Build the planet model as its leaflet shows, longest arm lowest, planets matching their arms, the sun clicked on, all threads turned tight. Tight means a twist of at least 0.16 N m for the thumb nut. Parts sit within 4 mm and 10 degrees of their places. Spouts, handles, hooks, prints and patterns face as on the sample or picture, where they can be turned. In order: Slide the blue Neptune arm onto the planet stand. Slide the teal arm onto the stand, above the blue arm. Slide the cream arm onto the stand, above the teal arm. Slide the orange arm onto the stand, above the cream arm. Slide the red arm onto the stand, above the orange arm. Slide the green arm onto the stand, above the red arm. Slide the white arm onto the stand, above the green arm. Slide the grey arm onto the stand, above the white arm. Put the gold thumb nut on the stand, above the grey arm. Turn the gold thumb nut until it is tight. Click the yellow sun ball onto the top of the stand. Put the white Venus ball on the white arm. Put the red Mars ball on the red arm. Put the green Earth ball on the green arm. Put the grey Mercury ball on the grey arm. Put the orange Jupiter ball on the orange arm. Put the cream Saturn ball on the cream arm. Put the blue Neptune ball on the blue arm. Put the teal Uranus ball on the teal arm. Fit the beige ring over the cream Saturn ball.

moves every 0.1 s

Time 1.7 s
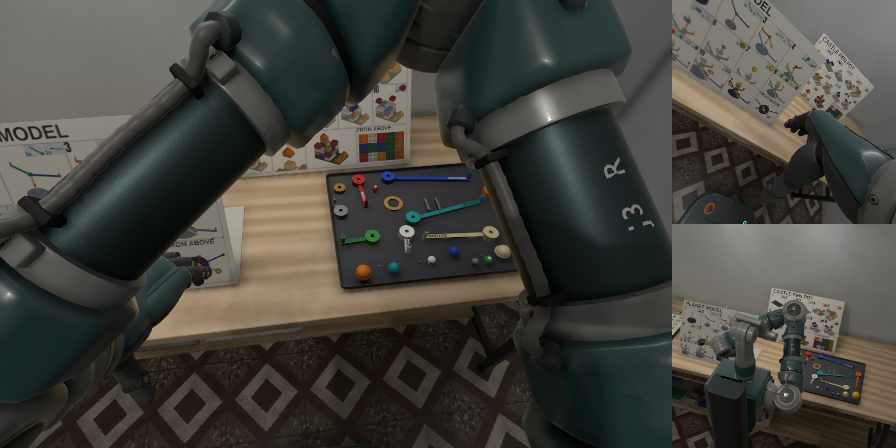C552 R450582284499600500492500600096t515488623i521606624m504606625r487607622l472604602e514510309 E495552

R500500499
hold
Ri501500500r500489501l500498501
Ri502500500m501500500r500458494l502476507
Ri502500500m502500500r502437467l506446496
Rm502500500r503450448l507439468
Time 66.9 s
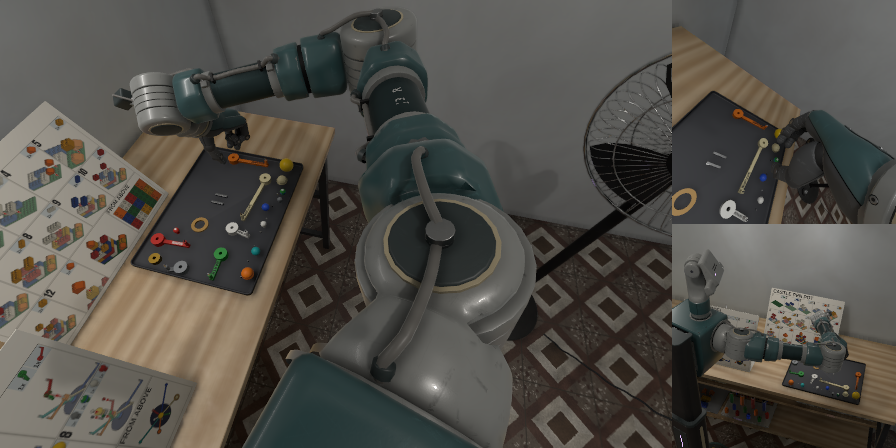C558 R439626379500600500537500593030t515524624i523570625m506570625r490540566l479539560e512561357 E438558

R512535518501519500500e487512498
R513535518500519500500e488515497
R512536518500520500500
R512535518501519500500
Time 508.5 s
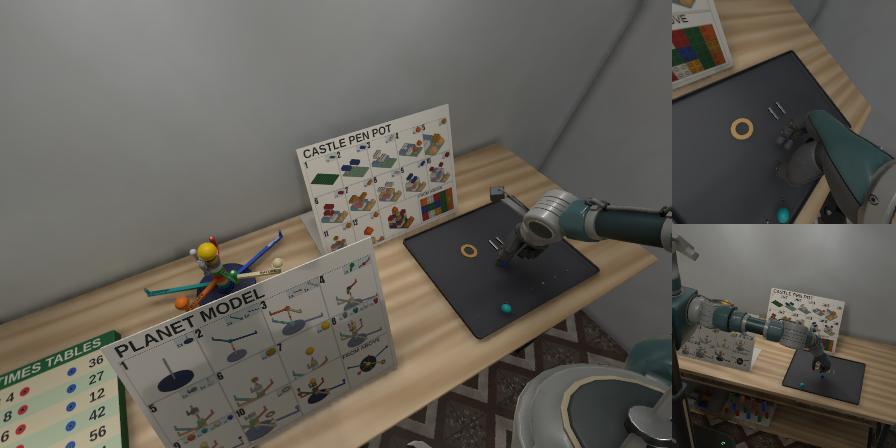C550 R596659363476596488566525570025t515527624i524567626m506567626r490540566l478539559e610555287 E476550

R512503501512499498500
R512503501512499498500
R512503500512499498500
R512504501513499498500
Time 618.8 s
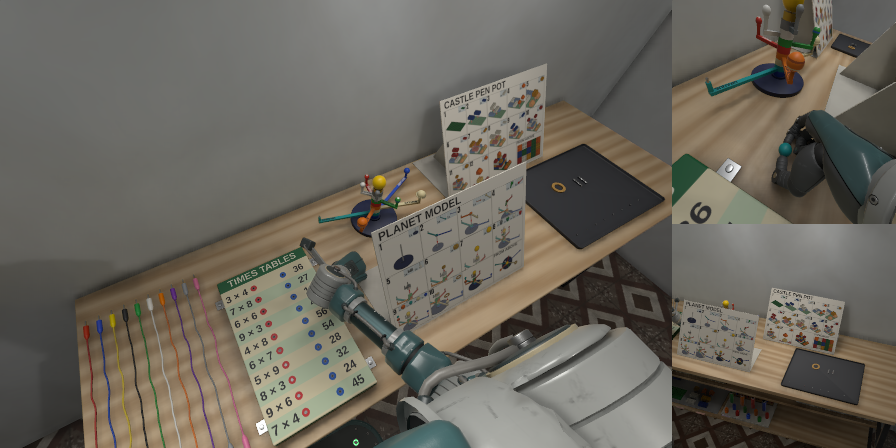C554 R500697359475592531581502559009t518530606i518563607m506543568r490541561l479540555e546635268 E474554

Rt499496500i499504500m500500502r500500502l500500501
Ri499504500m500500504l500500502
Rt500498501m500500505
Rr500500502l500500502
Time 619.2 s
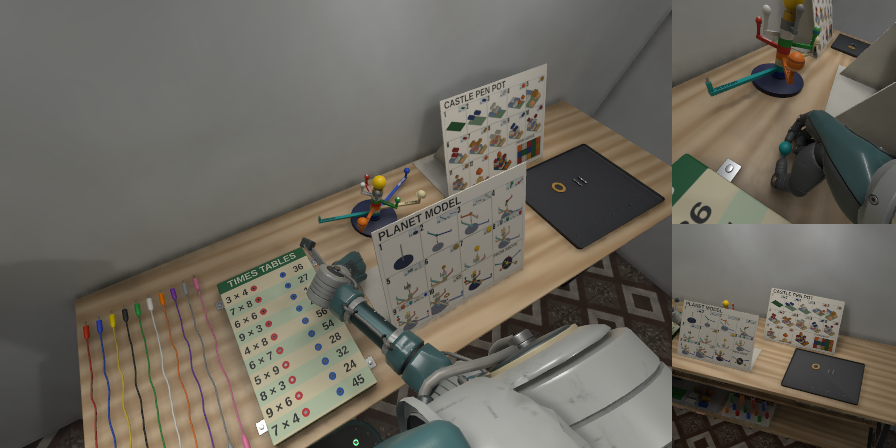C554 R500697359475592531581502559015t517526606i517568608m506543572r490541563l478540557e546635268 E474554

Rm500500502
Rr500500502
Rl500499501
Rr500500502
Rr500499501
Rl501500501
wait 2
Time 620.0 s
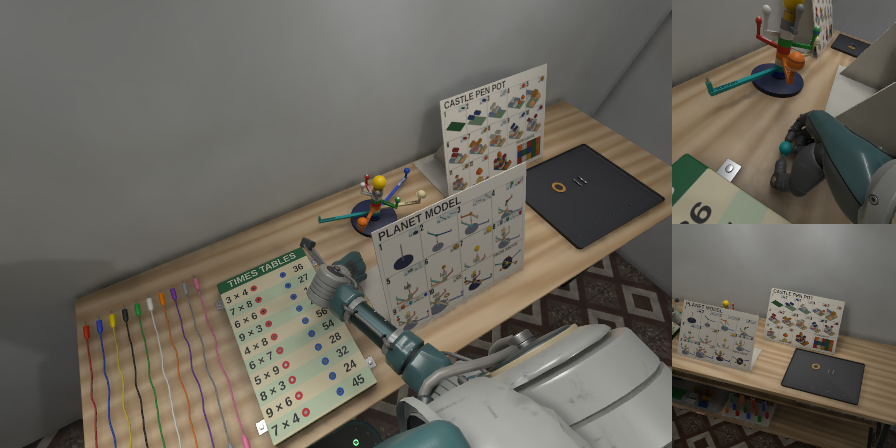C554 R500697359475592531581502559015t517525607i517568608m506543574r490540566l479539559e546635268 E474554

R498499499
hold
R497498499
R498498499
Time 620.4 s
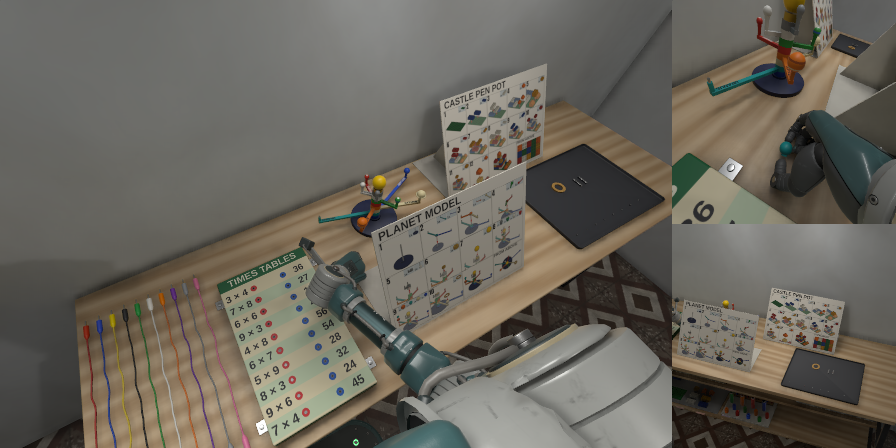C554 R499697359475592531581502559015t517525607i517568608m506543574r490540566l479540559e546635268 E474554

R498497499
R499497498
R498496497
R498497497
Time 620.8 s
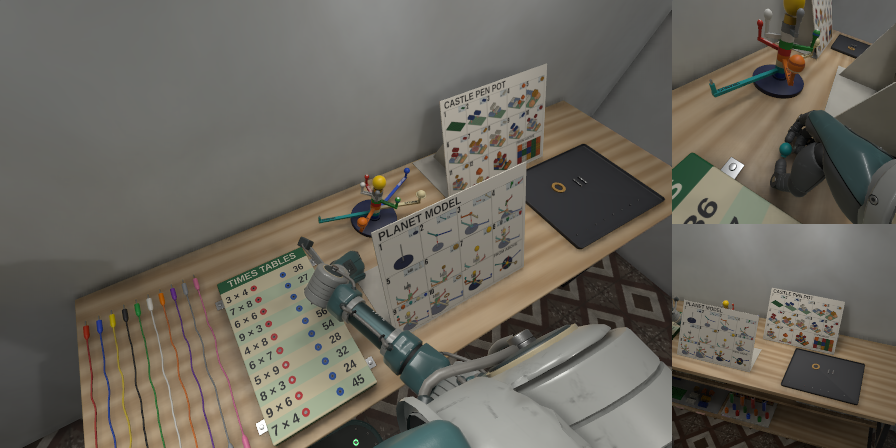C554 R499696359475592531581502559015t517525607i517568608m506543574r490540566l479540559e546635268 E474554

R498497498
R498497498
R498497497
R497498497
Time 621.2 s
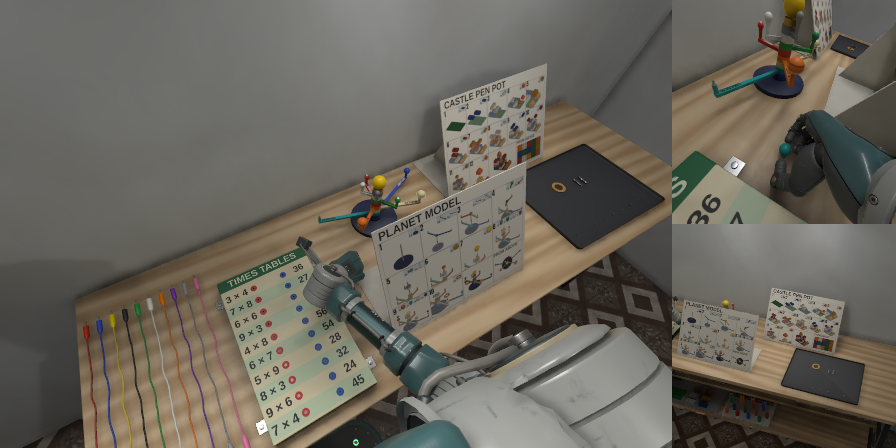C554 R498695358475592531581502559015t517525607i517568608m506543574r490540566l479540559e545635268 E474554

R498498497
R498498498
hold
hold
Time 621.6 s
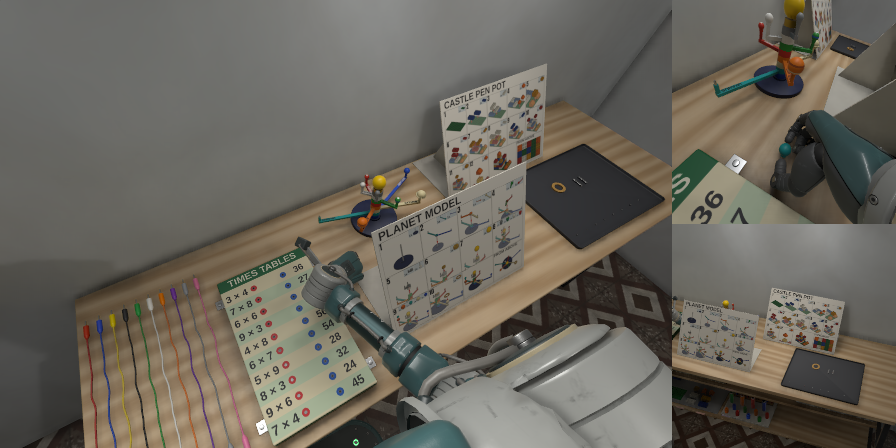C554 R498694358475592531581502559015t517525607i517568608m506543574r490540566l479540559e545635267 E474554

hold
R499499498499500501500
R498498498498499501500
R498497497497499501500
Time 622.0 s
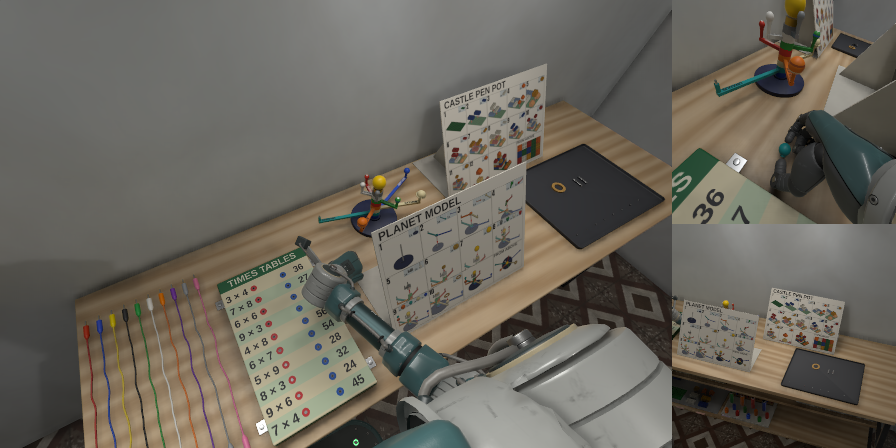C554 R497694358474592529581504559015t517525607i517568608m506543574r490540566l479540559e545635267 E474554

R498497498496499501500
R498497498496499502500
R498497498497499502500
R499498498497500501500
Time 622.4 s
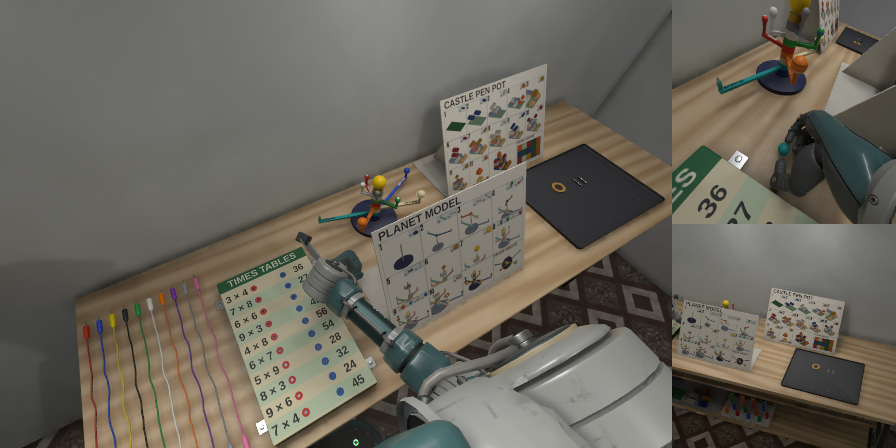C554 R496693357472593525580508560015t517525607i517568608m506543574r490540566l479540559e546635268 E474554

R499498498497500501500
hold
hold
hold
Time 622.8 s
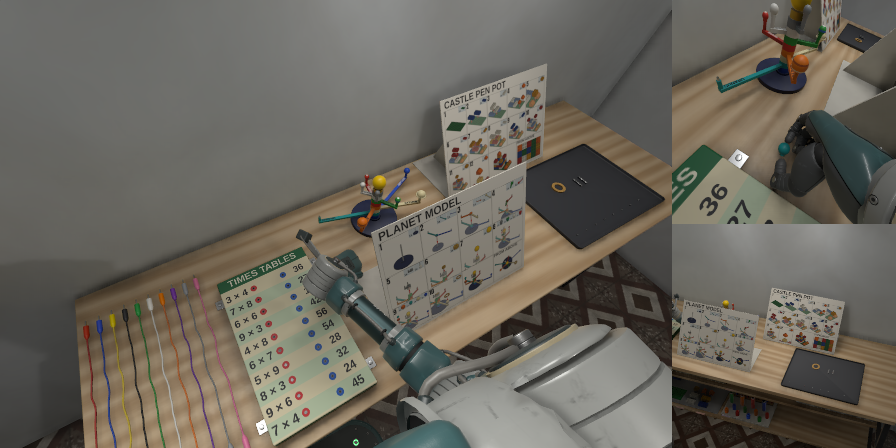C554 R496693357471593522580510560015t517525607i517568608m506543574r490540566l479540559e545635268 E474554

R501499500498493497500
R502499501496487495500
R503500502495483493500e516494515
R502501502495483493500
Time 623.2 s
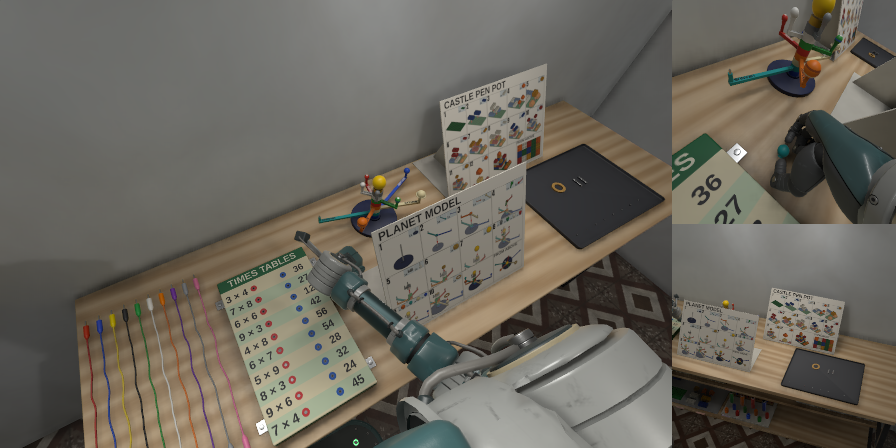C554 R497693357475596513569509572015t517525607i517568608m506543574r490540566l479540559e549634271 E474554

R502501502496482493500
R501500502497483493500
R501500501497483492500
R500501501498483492500
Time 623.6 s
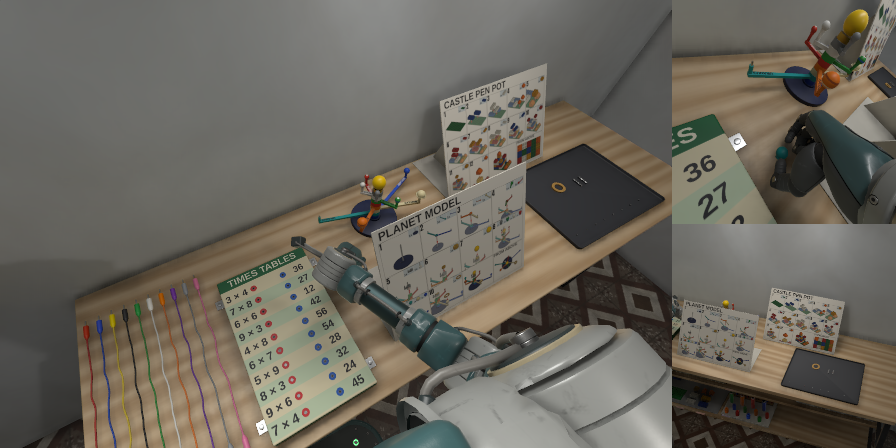C554 R498694358483599503551506586015t517525607i517568608m506543574r490540566l479540559e553632276 E474554

R499501500498483492500
R499501500498483492500
R499501499499483492500
R500502499499483492500
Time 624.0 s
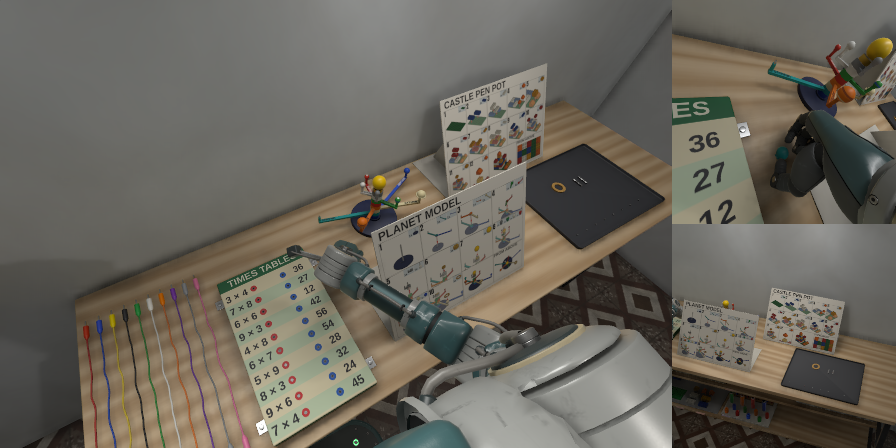C554 R498694358494600498530503595015t517526607i517568608m506543574r490540566l479540559e556629280 E474554

R499502499500483492500e510492512
R499501500500483492500
R500502499501483492500
R500502499501484493500
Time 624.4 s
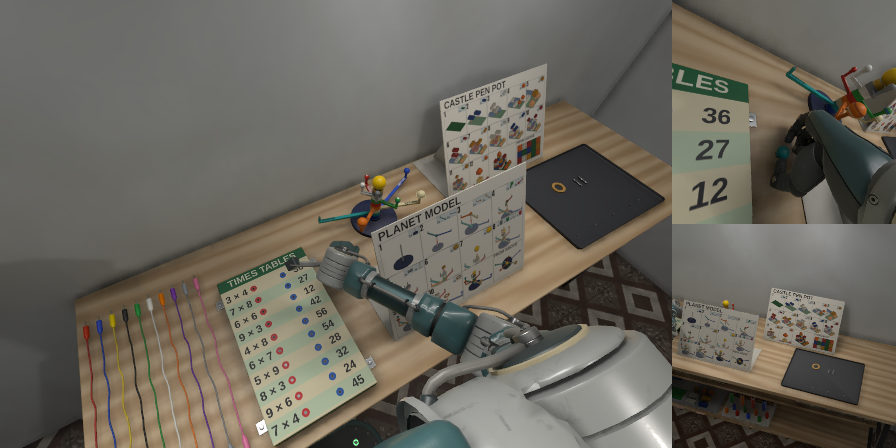C554 R499695358506600499507501600015t517525607i517568608m506543574r490540566l479540559e560627285 E474554

R500501498501489495500
hold
hold
hold
R499501498
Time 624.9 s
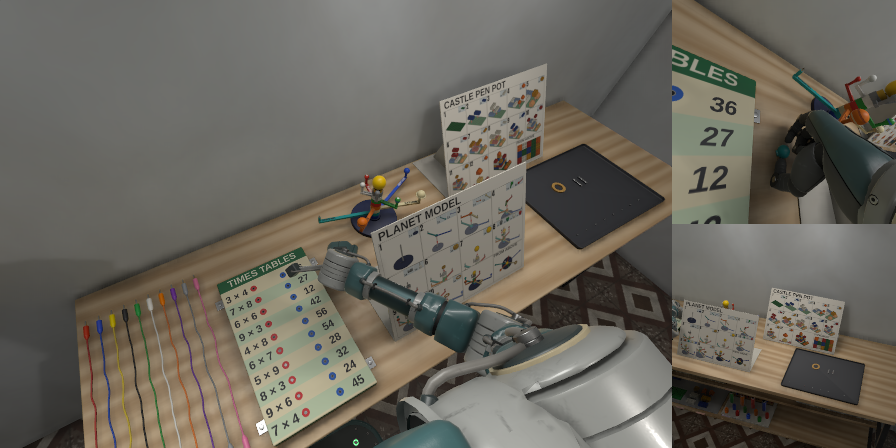C554 R499696358509600500500500600015t517526607i517568608m506543574r490540566l479540559e561626286 E474554

R498502497
R498503497
hold
R499501499
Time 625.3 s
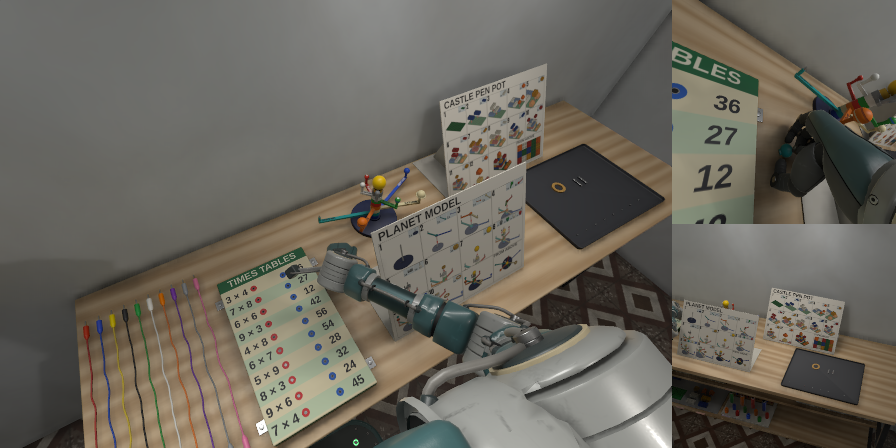C554 R498697358509600500500500600015t517526607i517568608m506543574r490540566l479540559e560626285 E474554

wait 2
R500499499
hold
Rt500505500i500495500
R500499499
Ri500495500
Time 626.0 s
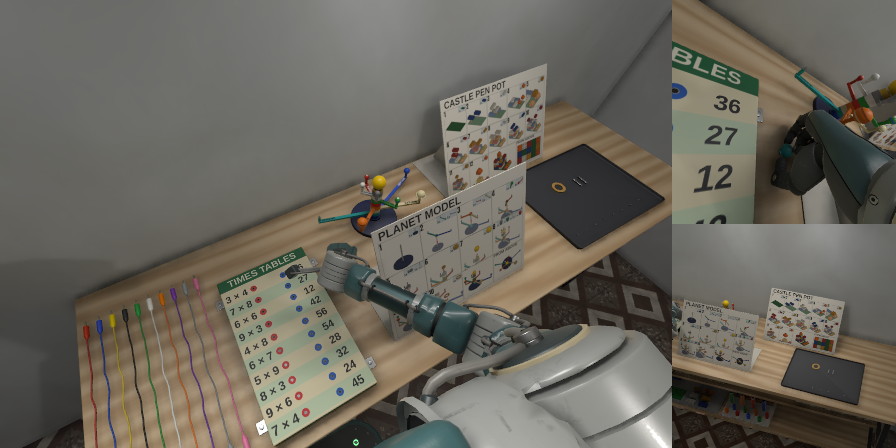C554 R498697358509600500500500600010t517529607i518565608m506543574r490540566l479540559e560626285 E474554

Rt500502500i500497500
R500499499
Rt500502500
Rt500499499i500498499l500500499
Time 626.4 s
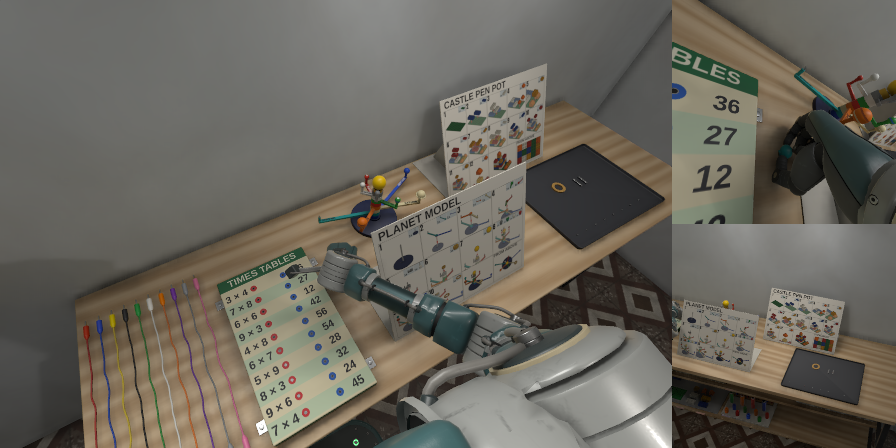C554 R498697358509600500500500600007t517531607i518563608m506543574r490540566l479540559e560626285 E474554

Rt500499499m500500497r500500498l500500498
Rt501501499i501496499r500500497l500500497
Ri500497499m500500497
Rt500502499i500498500m500500497r500501498l500500498
